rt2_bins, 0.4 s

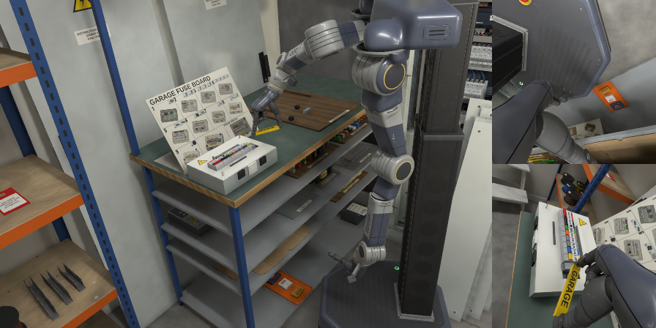R 438 -88 984, -6 9 -99, 86 50 -1, 62, tips 15 -6 124, 15 98 126, 7 45 64, -10 42 58, -22 41 53. L 171 92 513, 72 -58 -38, 49 6 87, 96, tips 15 12 123, 21 -106 124, 4 -106 125, -13 -107 122, -28 -104 102. Base. Camera 162 1231 1616, 23 -84 -50, -97 -21 -10

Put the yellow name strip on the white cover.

0 163 189 128 129 127 182 132 128 128 128 128 128 128 128 128 128 128 128 128 128 128 128 128 128 128 128 128 128 0 128 128 128 128 128 128 128 128 128 128 128 128 128 128 128 128 128 128
